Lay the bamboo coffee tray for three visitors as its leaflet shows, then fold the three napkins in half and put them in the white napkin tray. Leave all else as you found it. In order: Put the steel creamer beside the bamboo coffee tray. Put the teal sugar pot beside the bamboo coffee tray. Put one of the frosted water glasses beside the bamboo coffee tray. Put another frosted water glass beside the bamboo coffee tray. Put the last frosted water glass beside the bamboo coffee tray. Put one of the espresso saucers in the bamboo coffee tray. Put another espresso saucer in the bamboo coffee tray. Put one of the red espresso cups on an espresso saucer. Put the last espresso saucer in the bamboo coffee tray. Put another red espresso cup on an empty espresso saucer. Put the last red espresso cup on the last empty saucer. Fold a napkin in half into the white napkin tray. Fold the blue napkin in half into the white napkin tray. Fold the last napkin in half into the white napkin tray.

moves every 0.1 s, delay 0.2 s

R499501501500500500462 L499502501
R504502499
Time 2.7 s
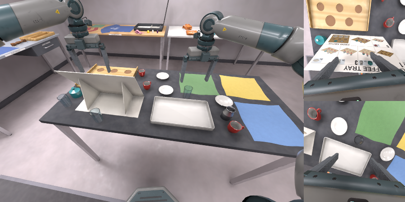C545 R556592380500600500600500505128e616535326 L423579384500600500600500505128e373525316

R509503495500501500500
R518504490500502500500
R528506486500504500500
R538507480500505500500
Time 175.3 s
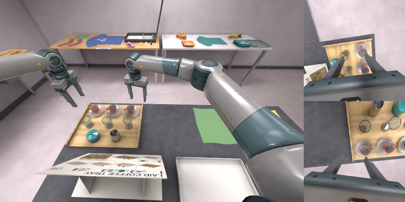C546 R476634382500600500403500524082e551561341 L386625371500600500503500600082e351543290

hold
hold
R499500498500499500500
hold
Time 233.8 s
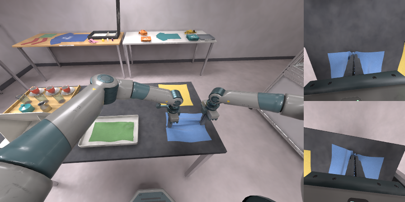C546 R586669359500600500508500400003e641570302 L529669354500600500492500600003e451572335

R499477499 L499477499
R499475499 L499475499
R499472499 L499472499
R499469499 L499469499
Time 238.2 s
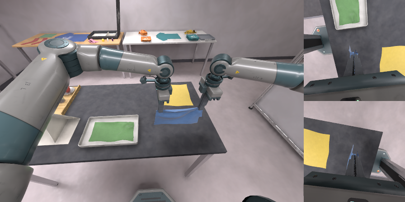C546 R566623354500600500508500400003e637550308 L509623350500600500492500600003e425541336

R445499486 L445500486500501500500
R446499486 L445499486
R446499485 L446499486
R446499485 L446499486
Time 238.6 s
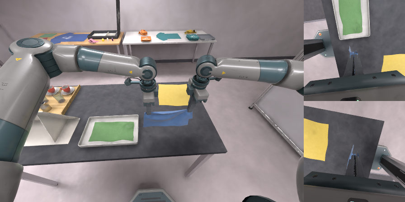C546 R549623350500600500508500400003e628549318 L492623346500600500492500600003e410539333

R446499485 L446499486
R446499486 L446499486
R446499486 L446500486
R446499486e449498525 L446500486e452500471
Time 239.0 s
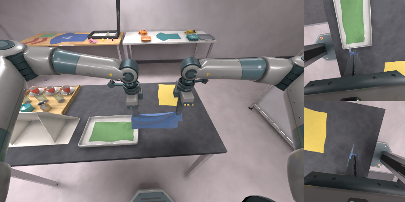C546 R533623346500600500507500400003e616550327 L476623342500600500493500600003e393539327

R446499486 L446500486
R446499486500501500500 L446499486
R447499485 L446499487
R447499485 L447499487
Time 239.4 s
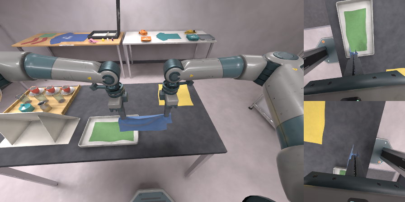C546 R516623342500600500507500400003e601549335 L459623338500600500493500600003e378539318

R447499486 L447499486500501501500
R447500486 L447499486e459502458
R447500486 L447499486e462504457
R447500485 L447499487e462503454
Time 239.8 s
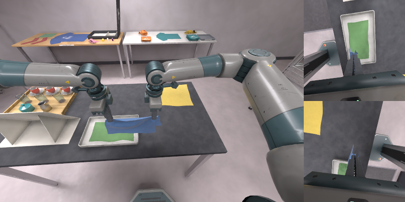C546 R500623338500600500506500400003e584549340 L443623334501600500493500600003e364541306

R448499486 L448499486e466505454
R448499486 L448499487
R451499486 L451500487
R454500487 L454500488
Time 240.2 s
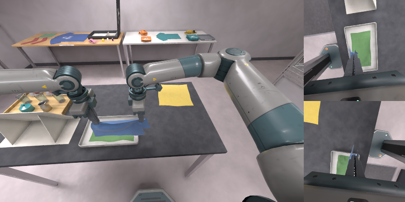C546 R483623334500600500506500400003e567550343 L426623330500600500494500600003e352542292

R460504488 L460504488
R467508489 L467508489
R478514491 L478514491
R488517493501501501500 L488517493
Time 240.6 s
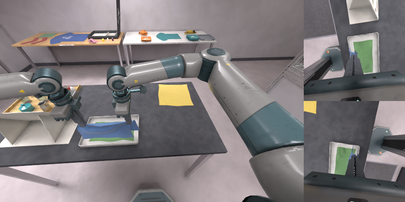C546 R468623330500600500506500400003e552550344 L411624327500600500494500600003e343544277

R496517495 L496517496
R500515496 L500514497
R501509497500500500500 L501509497
hold
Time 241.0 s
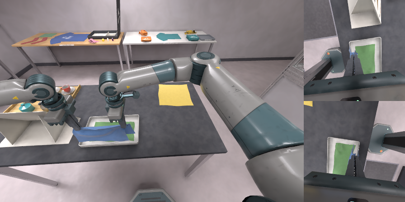C546 R463628328500600500506500400003e546554343 L405628325500600500494500600003e341547272

hold
hold
hold
L501499499500501500500
